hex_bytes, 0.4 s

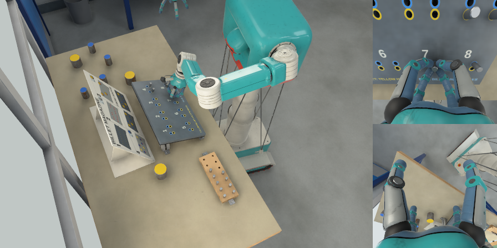R -65 1088 1428, 0 100 0, 26 0 -97, 126, tips 0 -73 123, 72 0 123, 0 72 123, -72 0 123. L -62 1223 959, -32 94 -15, -90 -25 36, 11, tips 0 13 123, 13 0 123, 0 -12 123, -12 0 123. Base. Camera 1303, 0 84 54, 100 0 0

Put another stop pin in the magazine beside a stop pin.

8008008008008008000008008008008008008008008008008008008008008017CF800800800D2880082D7FF82B8007FF8007C68007C6800800800800800
